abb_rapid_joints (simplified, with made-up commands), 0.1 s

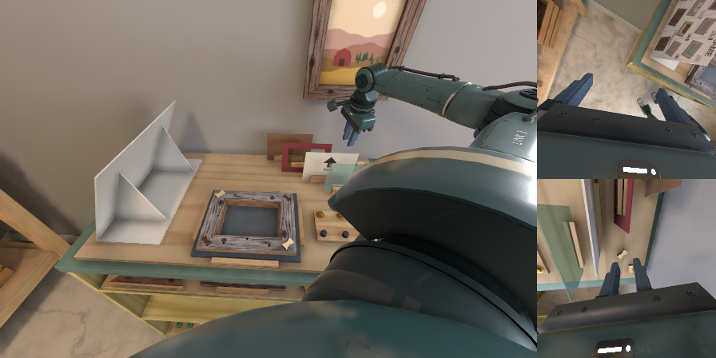R joints 74 100 -77 83 86 -79 -75, 320 -676 161, 10 -15 -98, 85 -51 17, 24. L joints 112 35 -79 59 96 -99 -6, 596 253 416, 29 -19 -94, -56 -83 -1, 110. Torso joints 448. Base. Head -45 42. Camera 88 -59 522, 52 -53 -67, -71 -71 0
T_ROB_R: MoveAbsJ [74.2,100.1,-77.2,83.0,86.2,-79.4,-74.8], v10, fine, tool0;
T_ROB_R: g_MoveTo 24.0;
T_ROB_L: MoveAbsJ [111.9,35.3,-79.5,59.3,96.5,-99.0,-6.4], v10, fine, tool0;
T_ROB_L: g_MoveTo 110.0;
Set_torso [447.7];
Set_base [0.0,0.0,0.0];
Set_head [-45.1,42.1];

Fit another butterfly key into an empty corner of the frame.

T_ROB_R: MoveAbsJ [72.1,98.9,-78.8,73.7,86.3,-76.9,-72.5], v400, fine, tool0;
Set_base [0.1,0.2,0.0];
Set_head [-44.9,42.1];
